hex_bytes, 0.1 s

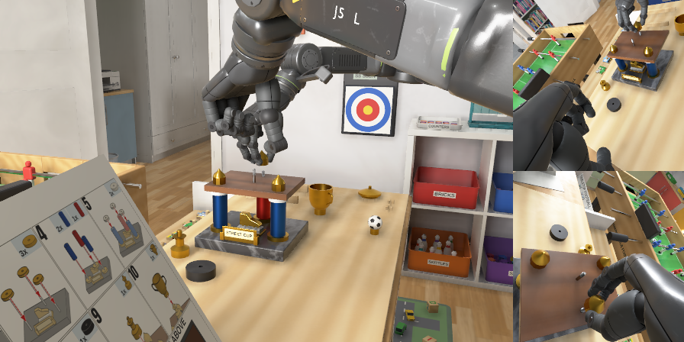R 13 216 946, 0 100 0, -84 0 -54, 16, tips 15 31 124, 24 61 125, 6 64 125, -10 42 56, -22 42 51. L 1 124 580, 12 99 8, 53 0 -85, 28, tips 16 -17 107, 16 -76 108, 6 -44 74, -10 -40 66, -21 -39 60. Base. Camera 1125, 0 25 97, 100 0 0

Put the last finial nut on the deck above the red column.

8067F5845800800800FB1800800800800800800800800800800800800800800800800800800800800800B6A800800800800800800800800800800800800800800800800800800
